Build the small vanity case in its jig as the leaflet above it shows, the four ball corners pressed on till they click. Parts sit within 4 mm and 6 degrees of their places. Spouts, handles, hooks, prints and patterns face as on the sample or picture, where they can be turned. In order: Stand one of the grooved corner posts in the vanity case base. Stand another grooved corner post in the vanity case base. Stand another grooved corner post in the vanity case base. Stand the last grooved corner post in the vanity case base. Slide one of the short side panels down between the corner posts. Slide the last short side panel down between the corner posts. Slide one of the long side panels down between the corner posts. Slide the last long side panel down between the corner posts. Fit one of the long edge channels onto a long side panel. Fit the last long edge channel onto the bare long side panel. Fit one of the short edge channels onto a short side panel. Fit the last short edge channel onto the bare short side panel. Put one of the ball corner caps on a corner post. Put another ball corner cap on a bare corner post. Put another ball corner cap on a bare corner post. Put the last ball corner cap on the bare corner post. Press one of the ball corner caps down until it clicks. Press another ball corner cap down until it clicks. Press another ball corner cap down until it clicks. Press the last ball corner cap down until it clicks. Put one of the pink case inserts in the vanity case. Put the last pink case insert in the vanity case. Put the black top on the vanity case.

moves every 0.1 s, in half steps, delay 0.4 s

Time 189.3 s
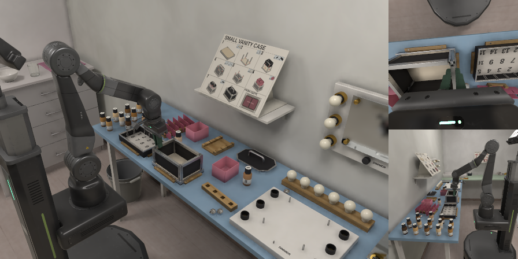C530 R462703568510599510432500573010e388591531

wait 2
R500480500500500500515
R499460504
R500456534
R501466569500498500500
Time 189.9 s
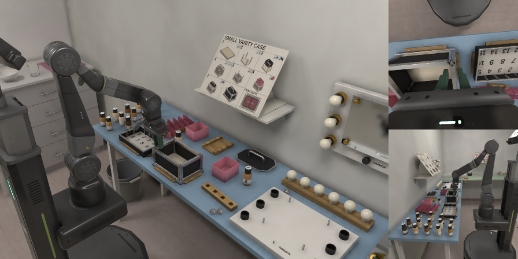C530 R462704568510599510432500573023e388591532

R502480592497486500500
R502488599496472502500
R501494603497458505500
R501496608497450505500
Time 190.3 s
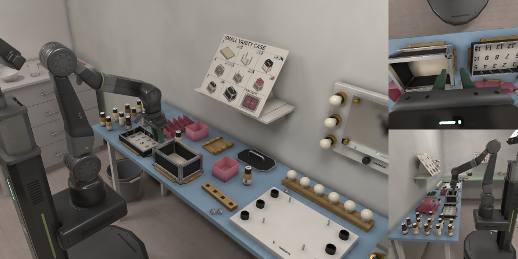C530 R462696573510599510432500573038e386591530

R501498610495452504500
R501500610496458502500
R502500609496462502500
R502500609496464502500
